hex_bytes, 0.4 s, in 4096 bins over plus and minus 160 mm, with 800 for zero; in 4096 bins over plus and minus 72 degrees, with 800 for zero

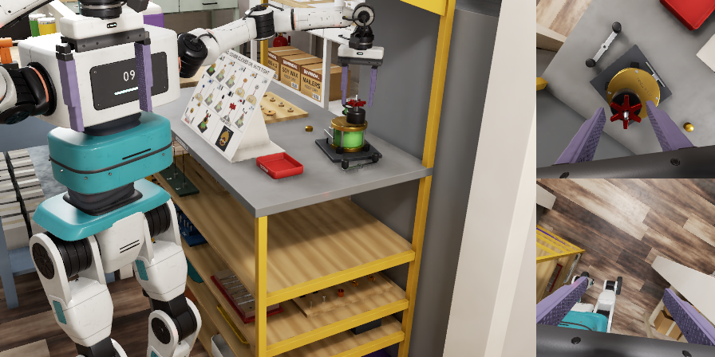R -263 337 976, 0 100 0, -67 0 -75, 128. L 275 565 1762, -1 100 0, -97 0 26, 69. Base. Camera 727, 0 43 91, 100 -1 0

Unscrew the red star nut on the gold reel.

8008008008008008000008058077F98057F8D53768800800800
